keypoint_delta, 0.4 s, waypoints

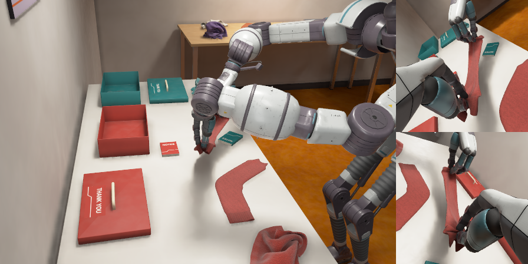R 109 620 1343, -1 100 -1, -71 -1 -70, 0, tips 22 52 151, 30 70 154, 6 67 152. L 30 619 1092, -1 100 2, 20 2 -98, 0, tips 23 -52 152, 30 -70 154, 6 -67 153. Base. Camera 789, 1 47 88, 100 -2 0

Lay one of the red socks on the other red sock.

R500500501t501509497i500493498m500499500 L500500501501500495499500504t500490497i500511496m500501499 B492544501
